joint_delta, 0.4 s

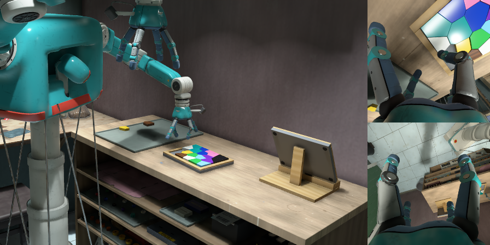R joints 108 59 -81 69 -69 105 124, 523 -294 504, 0 0 -100, 0 100 0, 126, tips 0 -73 123, 72 0 123, 0 72 123, -72 0 123. L joints 0 71 -21 106 -114 71 1, 329 482 67, 7 -5 -100, 93 -35 9, 48, tips 0 31 123, 90 0 113, 0 -31 123, -91 0 113. Torso joints 579. Base. Camera 984 -1274 676, -33 90 -28, 93 36 5

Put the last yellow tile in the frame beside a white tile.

R500500500500500500500500 L215582665592526406729501t500499500i506500496m500500500r495500495 B500500500
